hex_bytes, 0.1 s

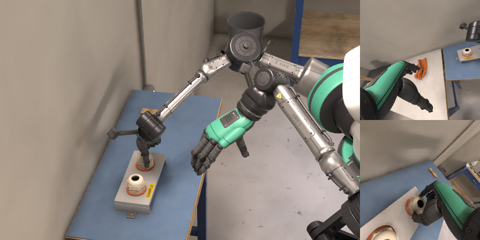R -136 1170 1343, -1 100 0, -17 0 99, 32, tips 13 14 124, 15 77 126, 6 45 62, -10 43 56, -22 41 51. L 68 898 1019, 0 100 0, 96 0 29, 96, tips 15 12 123, 21 -106 124, 4 -106 125, -13 -107 122, -28 -104 102. Camera 1243, -2 61 79, 100 3 0

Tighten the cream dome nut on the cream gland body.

7E880474680D7EB7F48B88087C78007FF8558008008008338007E680D80D7E681A800800800800800800000800800800800800800800800800800800800800800800
